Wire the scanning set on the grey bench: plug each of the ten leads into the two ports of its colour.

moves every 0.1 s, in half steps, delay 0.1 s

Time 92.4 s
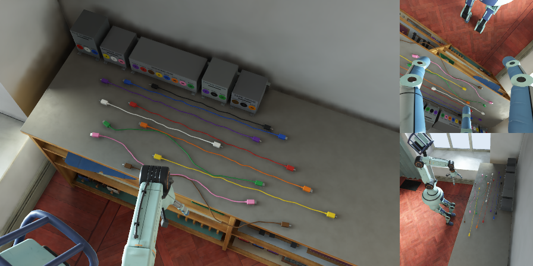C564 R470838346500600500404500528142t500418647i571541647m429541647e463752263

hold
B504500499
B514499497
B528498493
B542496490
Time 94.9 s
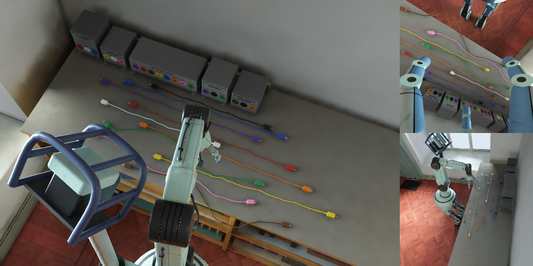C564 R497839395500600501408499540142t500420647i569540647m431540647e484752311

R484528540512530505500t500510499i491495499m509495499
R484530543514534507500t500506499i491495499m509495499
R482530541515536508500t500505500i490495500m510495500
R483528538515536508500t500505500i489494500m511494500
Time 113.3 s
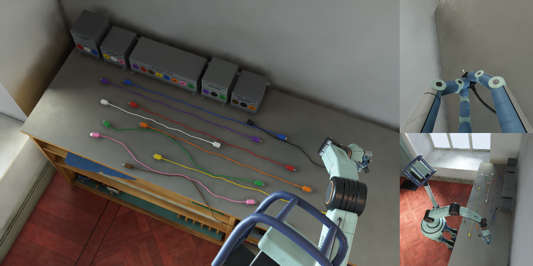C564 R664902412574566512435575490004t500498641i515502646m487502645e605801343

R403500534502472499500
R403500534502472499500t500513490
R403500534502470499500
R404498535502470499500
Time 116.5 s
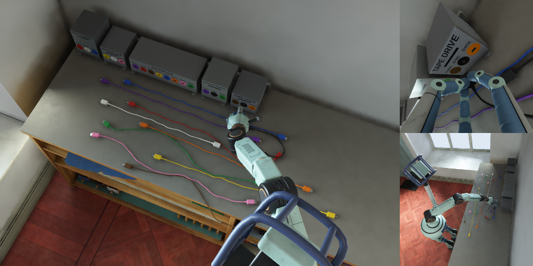C564 R543908468510560579488580441004t500499640i514502646m487503645e561822350

R514506520496510517500m536487471
R508504516498506510500
R507504512
R505502509
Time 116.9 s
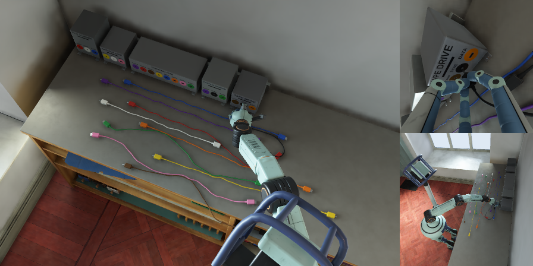C564 R546910472509563577478577440004t500499640i514502646m487503645e564826352

R501502507
R499504506t500511493
R499504506
R501500504
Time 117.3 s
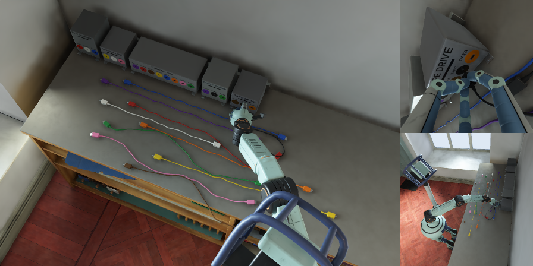C564 R546911473509563577478577440004t500499640i514502646m487503645e564829352

R502498506
R504500507
R504500507i461488468
hold
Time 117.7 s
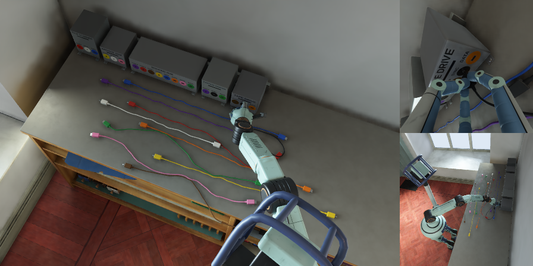C564 R547910474509563577478577440003t500499640i514502646m487503645e564830353

hold
hold
hold
R500500500t500505497i478492487m521492488
R500500497t500500499i499500500m501500500
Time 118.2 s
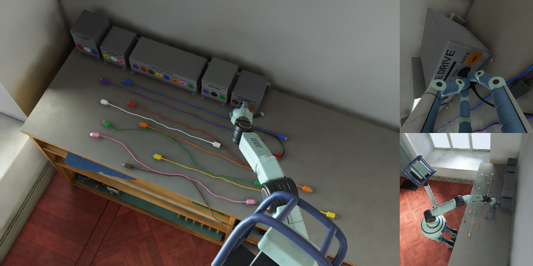C564 R547910474509563577478577440004t500499640i514502646m487503645e564830353

Rt500498500i502501500m498501500
R497496497t500496500i503503500m497502500
R494478487t500489502i504505499m495504499
R488456473t500487504i504507500m496506500
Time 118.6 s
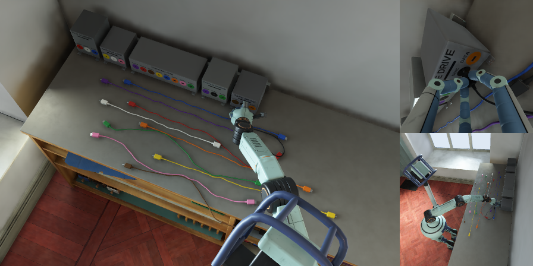C564 R547910474509563577478577440011t500495641i518504646m484505646e564829352

R482442453t500488504i501505500m498504500
R476440440498500501500t500492504i499503501m500503501
R481460456i498501500
Rt500498501
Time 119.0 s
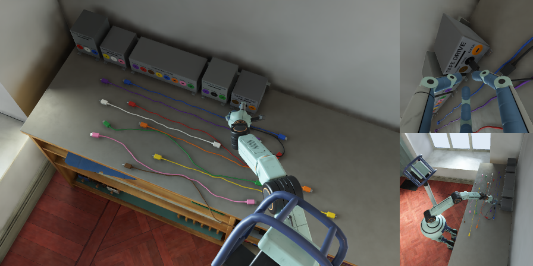C564 R542897464508563577477577440025t500481646i519510647m481510646e563813348

Rt500499500
hold
hold
B500504500
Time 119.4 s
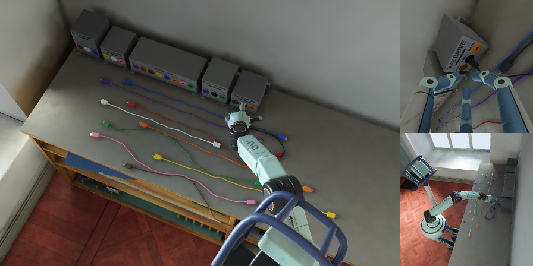C564 R542897463508563577477576440026t500480646i518510646m482510647e563810347

B499512500
B499520500
B498526500
B498529500
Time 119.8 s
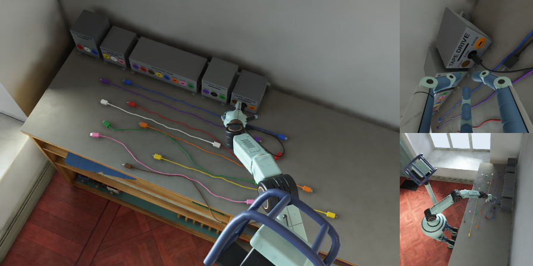C564 R537897465508563577477576440026t500479646i518510646m482510647e559810348

B498531500
B498530500
R500500500 B498528500
B499523500
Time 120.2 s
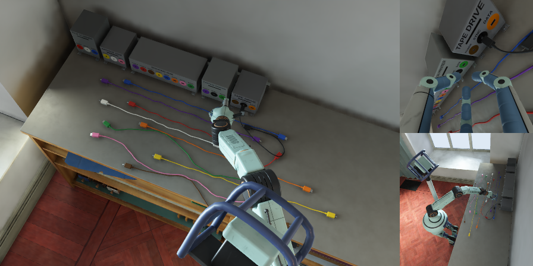C564 R524897469508563577477576440026t500479646i518510646m482510647e546810352

B500515501
B500506500
hold
hold
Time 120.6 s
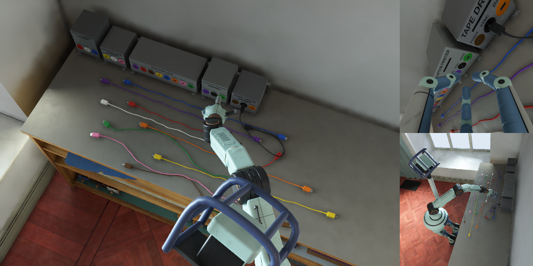C564 R518897471508563577477576440026t500479646i518510646m482510647e539810354

hold
hold
hold
hold
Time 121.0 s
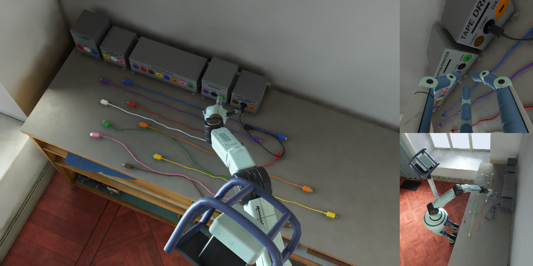C564 R519897470508563577477576440026t500479646i518510646m482510647e540810354

R512500495t500497500i502502500m498501500
R522500492499498498500
R532498492498494491500
R534498490496488483500
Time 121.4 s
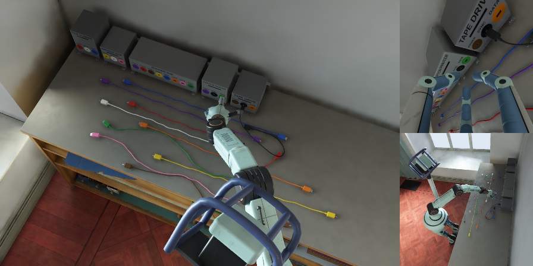C564 R522897469508563577479576439030t500477646i520511646m480511647e541809354

R525498492494482474500
R515498496493480470500
R513500497493480470500
R512500498493478470500
